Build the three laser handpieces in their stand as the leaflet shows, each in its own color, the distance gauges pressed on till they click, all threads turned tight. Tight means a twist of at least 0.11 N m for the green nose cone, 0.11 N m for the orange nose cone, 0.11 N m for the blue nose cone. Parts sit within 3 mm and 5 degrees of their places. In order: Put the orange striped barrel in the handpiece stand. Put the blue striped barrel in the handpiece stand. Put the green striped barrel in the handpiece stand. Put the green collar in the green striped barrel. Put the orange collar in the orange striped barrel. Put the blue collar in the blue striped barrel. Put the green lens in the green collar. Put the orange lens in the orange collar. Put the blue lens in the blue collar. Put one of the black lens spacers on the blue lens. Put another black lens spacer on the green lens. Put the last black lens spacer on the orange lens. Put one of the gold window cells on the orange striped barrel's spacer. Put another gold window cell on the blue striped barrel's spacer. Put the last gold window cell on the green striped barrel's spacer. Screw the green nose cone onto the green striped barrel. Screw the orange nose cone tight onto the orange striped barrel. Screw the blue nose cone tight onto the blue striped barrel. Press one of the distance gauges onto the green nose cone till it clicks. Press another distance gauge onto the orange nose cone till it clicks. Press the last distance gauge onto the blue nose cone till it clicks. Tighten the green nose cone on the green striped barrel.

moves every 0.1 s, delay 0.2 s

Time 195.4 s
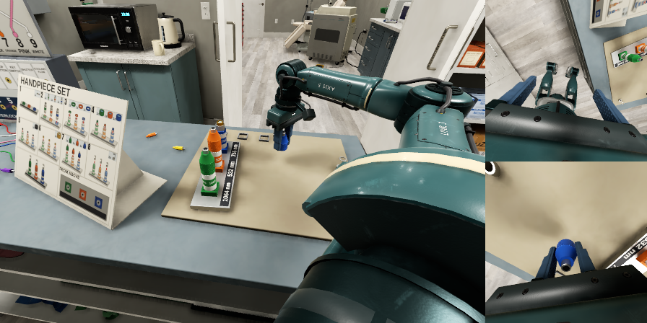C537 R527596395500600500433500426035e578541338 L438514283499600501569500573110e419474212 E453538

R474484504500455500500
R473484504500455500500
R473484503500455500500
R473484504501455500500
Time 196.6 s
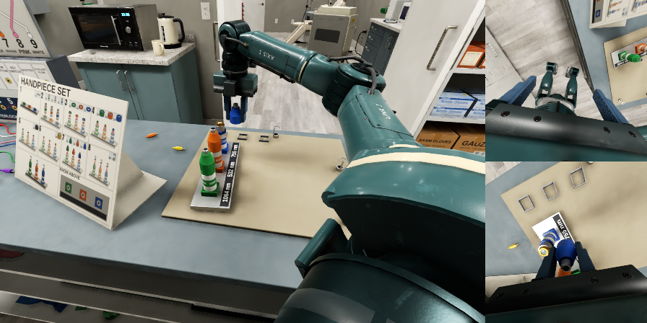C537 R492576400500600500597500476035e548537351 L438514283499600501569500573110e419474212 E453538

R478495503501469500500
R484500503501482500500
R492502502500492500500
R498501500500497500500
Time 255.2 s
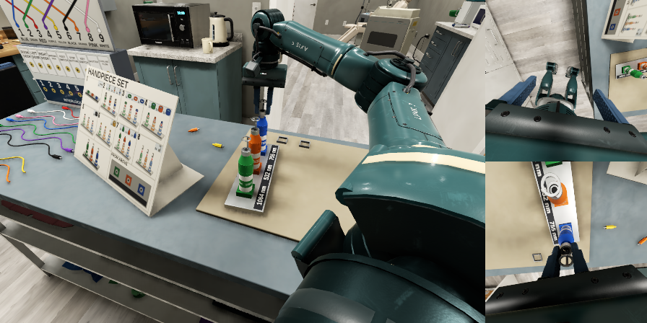C537 R513572401500600500402500521021e562534346 L438514283499600501569500573110e419474212 E453538

R500501500
hold
hold
R500500500501500500510
hold
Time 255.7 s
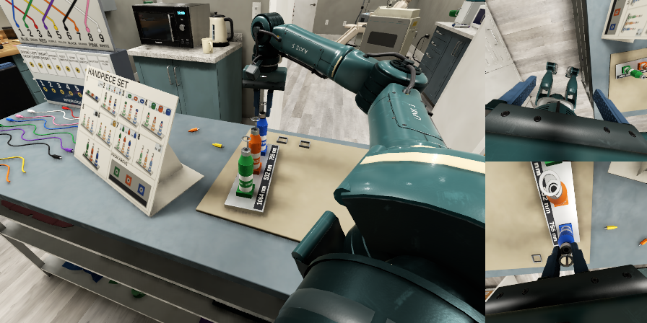C537 R513573401500600500402500521021e562534346 L438514283499600501569500573110e419474212 E453538

hold
hold
R500499501
R500495500
R500491500
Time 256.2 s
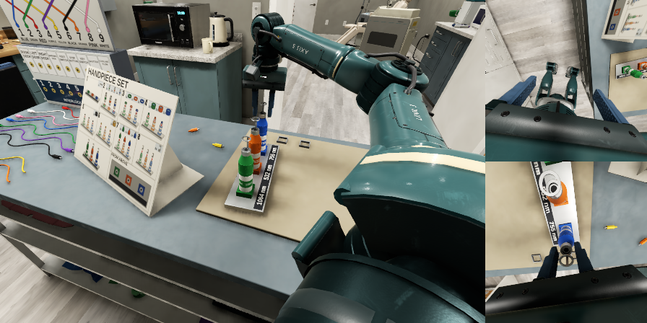C537 R513573400500600500402500521031e563534346 L438514283499600501569500573110e419474212 E453538

R500484500
R500479500
R500481499
R500488500
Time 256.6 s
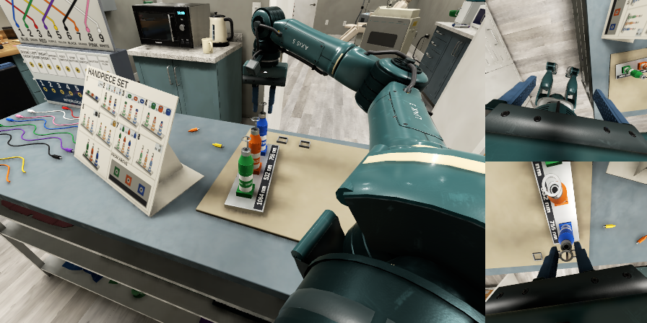C537 R513569401500600500402500521031e562533346 L438514283499600501569500573110e419474212 E453538

R500494500
R500498500
hold
R500501500499500500481
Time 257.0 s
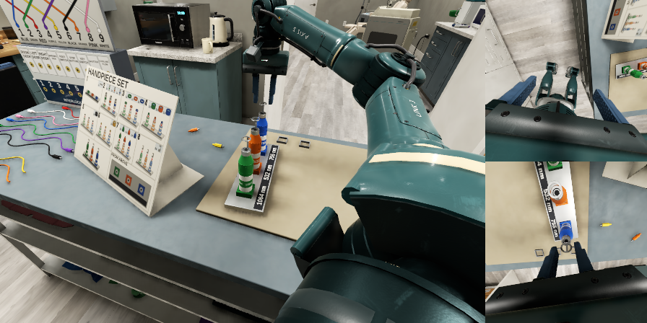C537 R513563401500600500402500521031e560532347 L438514283499600501569500573110e419474212 E453538

hold
R499500500500500500500
hold
R500500500
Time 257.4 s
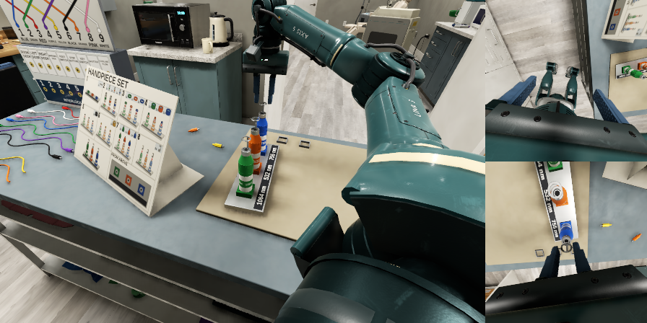C537 R513563401500600500402500521026e560532347 L438514283499600501569500573110e419474212 E453538

R500504500
R500508500
R500509500
R501512501
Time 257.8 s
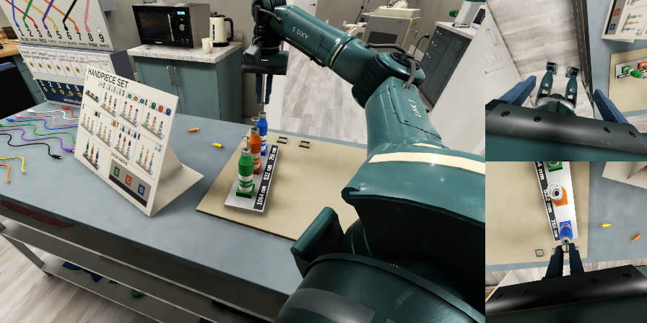C537 R513564401500600500402500521012e560532347 L438514283499600501569500573110e419474212 E453538

R501513501
R501511501
R501504501
R501498501
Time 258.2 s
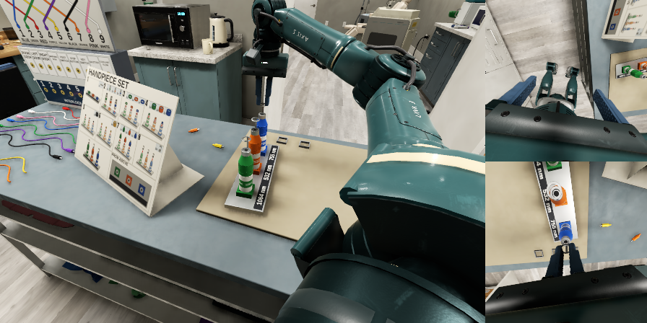C537 R513564401500600501402499521012e561532347 L438514283499600501569500573110e419474213 E453538

R500496501
hold
hold
hold
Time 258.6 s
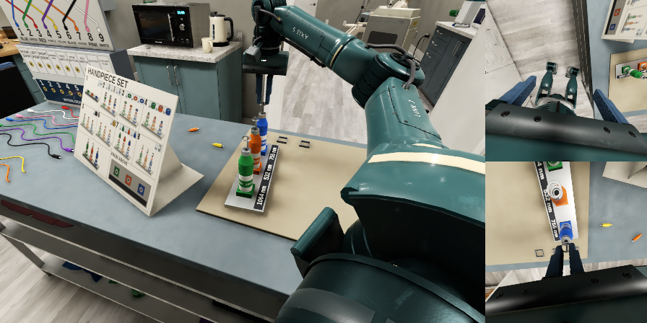C537 R513563401500600500402500521012e560532347 L438514283499600501569500573110e419474212 E453538

R500494500
R497487499
R483484498
R468485498
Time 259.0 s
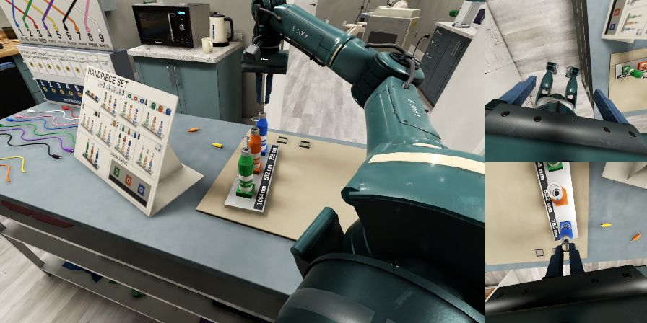C537 R513562401500600500402500521012e560531347 L438514283499600501569500573110e419474212 E453538

R457485497e469486505
R453485497500500500540
R451485496500500500540
R451486496500500500540
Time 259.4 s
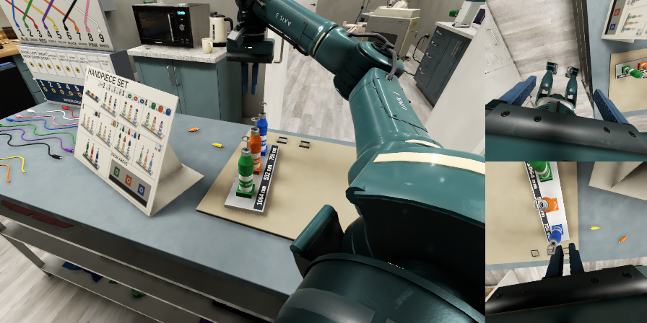C537 R501556400500600500402500521012e550527349 L438514283499600501569500573110e419474212 E453538

R455487497500500500535
R459489497
R470494497
R482498499
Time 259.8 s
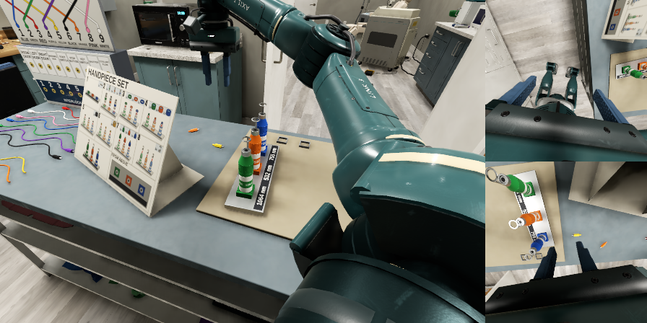C537 R480549398500600500402500521043e530522350 L438514283499600501569500573110e419474212 E453538

R492500500
hold
hold
hold
